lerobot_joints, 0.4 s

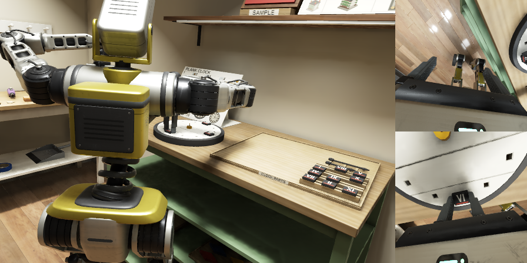R joints 84 36 -83 112 -93 95 119, 394 -107 45, 0 0 -100, -68 -73 0, 35. L joints 114 47 -91 117 -68 97 -109, 360 162 171, 0 0 -100, 0 -100 0, 110. Torso joints 347. Base. Camera -744 -204 388, 96 -2 -29, 1 -100 8
{"right_j1.pos": 84.1, "right_j2.pos": 35.7, "right_j3.pos": -82.5, "right_j4.pos": 111.7, "right_j5.pos": -93.2, "right_j6.pos": 95.3, "right_j7.pos": 118.6, "right_grip.pos": 32, "left_j1.pos": 113.8, "left_j2.pos": 46.9, "left_j3.pos": -91.3, "left_j4.pos": 116.8, "left_j5.pos": -68.1, "left_j6.pos": 96.9, "left_j7.pos": -108.9, "left_grip.pos": 100, "t1.pos": 346.7, "forward.pos": 0.0, "left.pos": 0.0, "turn_left.pos": 0.0}

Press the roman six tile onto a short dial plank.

{"right_j1.pos": 84.2, "right_j2.pos": 35.6, "right_j3.pos": -82.4, "right_j4.pos": 111.4, "right_j5.pos": -92.8, "right_j6.pos": 95.6, "right_j7.pos": 118.4, "right_grip.pos": 43, "left_j1.pos": 113.8, "left_j2.pos": 46.9, "left_j3.pos": -91.4, "left_j4.pos": 116.8, "left_j5.pos": -68.2, "left_j6.pos": 96.8, "left_j7.pos": -108.9, "left_grip.pos": 100, "t1.pos": 346.9, "forward.pos": 0.0, "left.pos": 0.0, "turn_left.pos": 0.0}
